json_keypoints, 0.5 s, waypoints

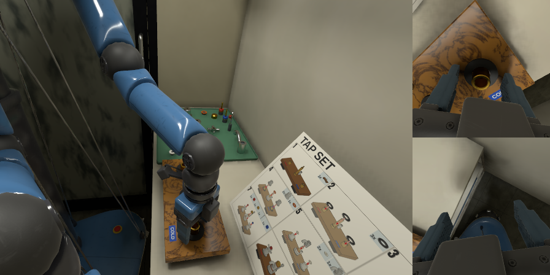R 344 -463 132, 18 -16 -97, -68 -73 0, 94. L 463 -220 60, 0 0 -100, -64 -76 0, 64. Base. Camera 433 -507 511, 8 83 -56, 99 -2 11
{"right": {"points": [321.9, -443.3, 248.5, 382.7, -421.2, 132.5, 305.2, -504.8, 132.0]}, "left": {"points": [462.3, -220.4, 180.4, 435.7, -252.0, 60.2, 489.6, -188.0, 60.6]}, "base": [0.0, 0.0, 0.000]}

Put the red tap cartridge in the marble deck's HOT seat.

{"right": {"points": [321.6, -443.1, 248.8, 382.5, -421.0, 132.7, 305.0, -504.7, 132.2]}, "left": {"points": [468.9, -182.0, 261.4, 451.3, -206.1, 141.4, 487.0, -158.3, 141.4]}, "base": [0.2, 0.0, 0.000]}
